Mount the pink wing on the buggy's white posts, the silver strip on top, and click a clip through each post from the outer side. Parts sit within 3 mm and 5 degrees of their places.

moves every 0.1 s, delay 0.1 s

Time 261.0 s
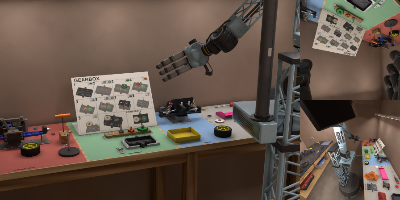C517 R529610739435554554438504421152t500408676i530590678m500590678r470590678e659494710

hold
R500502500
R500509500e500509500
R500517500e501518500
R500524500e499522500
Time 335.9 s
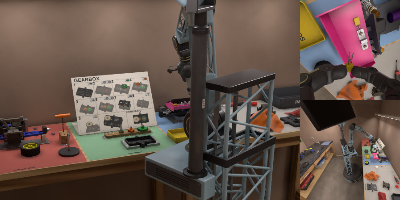C517 R556659819521596518505480598007t500483658i530623659m500513660r470616663e548532704

R525519534495502493500
R516522528497501494500e474520541
R509521517498501496500
R502517508
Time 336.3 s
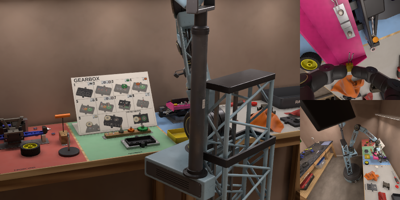C517 R566668832530595511506487599007t500483658i530623659m500513660r470616663e536539725

R501511503
R500506501
hold
hold
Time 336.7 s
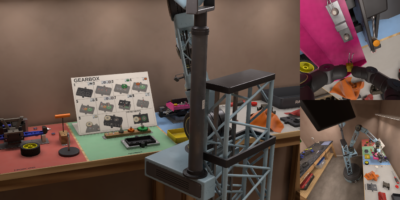C517 R566672833531595510506487599007t500483658i530623659m500513660r470616663e533542731

R499500500500500499500
hold
R500500500
hold
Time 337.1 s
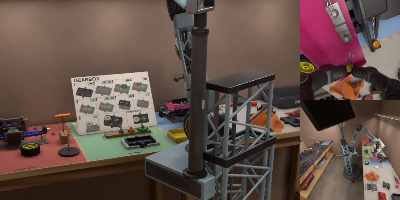C517 R566672833532594510506487599007t500483658i530623659m500513660r470616663e532542731

hold
R498504500
R497509500500499500500
R496512500
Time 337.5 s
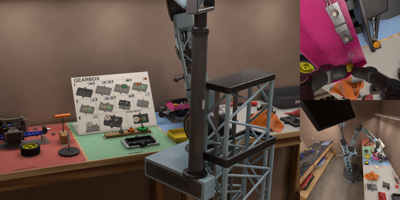C517 R566673833532594510506487599007t500483658i530623659m500513660r470616663e532542731

R497512499
R497510499
R497508500
R497505500
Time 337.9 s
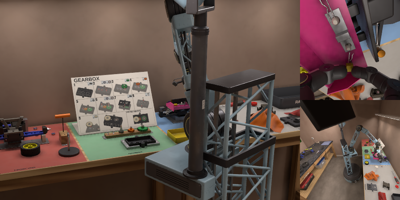C517 R565678833532594510505487599007t500483658i530623659m500513660r470616663e530544733

hold
R498500499
R496500499
R495500499
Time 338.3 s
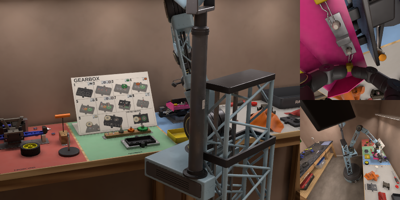C517 R563679833532594510505487599007t500483658i530623659m500513660r470616663e530544734

R496499499
hold
R499500500
R499500500
